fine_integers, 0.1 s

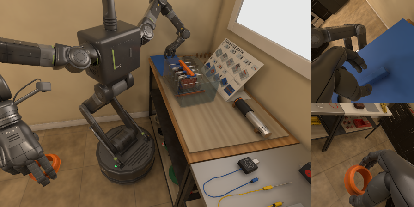R 349 -550 296, 0 0 -100, 98 -18 0, 67, tips 15 6 125, 24 88 125, 6 88 126, -10 43 56, -22 42 51. L 3 576 83, 0 0 -100, 59 81 0, 34, tips 15 -22 124, 23 -71 125, 7 -72 126, -10 -40 66, -21 -39 60. Base. Camera 705 -554 719, -44 61 -66, 79 62 4
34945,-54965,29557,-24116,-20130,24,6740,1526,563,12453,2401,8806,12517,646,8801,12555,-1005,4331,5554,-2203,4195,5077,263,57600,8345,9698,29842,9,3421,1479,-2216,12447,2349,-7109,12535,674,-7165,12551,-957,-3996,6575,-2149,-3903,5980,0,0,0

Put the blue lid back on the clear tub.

34958,-54963,29577,-24114,-20125,27,5261,1726,2163,12353,2287,8076,12527,660,8028,12496,-1017,4358,5534,-2141,4111,5133,217,57479,6097,9700,29847,-3,3245,1498,-2271,12451,2349,-7010,12535,674,-7066,12551,-958,-3999,6588,-2136,-3904,5985,2,0,0
